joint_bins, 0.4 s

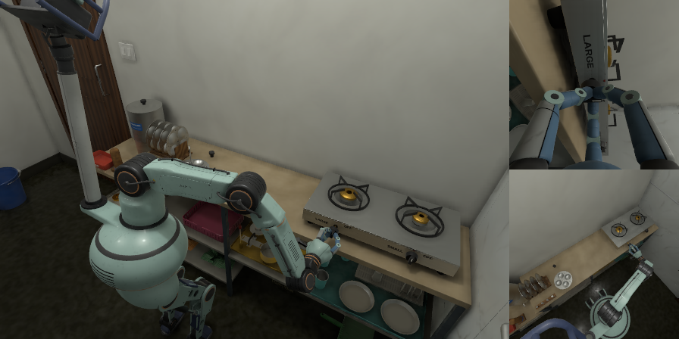R joints 79 79 71 107 88 -115, 301 -590 64, 100 -8 -3, -2 -58 81, 8, tips 0 -10 144, 8 1 142, -16 7 147. Torso joints 266. Base. Camera -521 -721 917, 71 40 -58, 50 -86 1

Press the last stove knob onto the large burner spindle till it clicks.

124 128 126 131 125 129 0 128 128 128 128 128 128 128 128 128 128 128 128 128
